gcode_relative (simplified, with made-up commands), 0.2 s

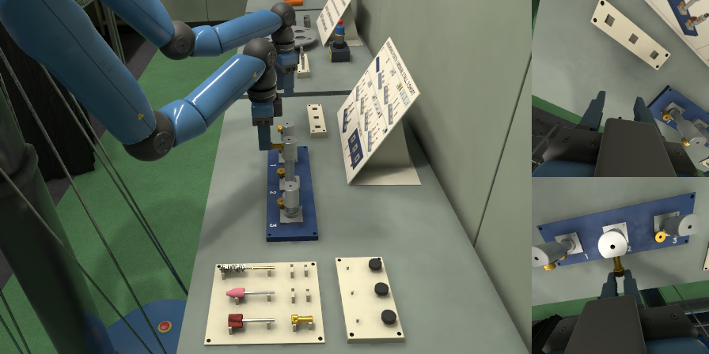R 458 42 150, 0 0 -100, -25 -97 0, 16. L 601 356 142, 0 0 -100, 13 -99 0, 52. Base. Camera 257 -886 707, 17 80 -57, 97 -24 -5

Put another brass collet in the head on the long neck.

T1 G91 G1 X4.2 Y-0.6 Z-0.4 A0.0 B0.0 C0.2 S0.0
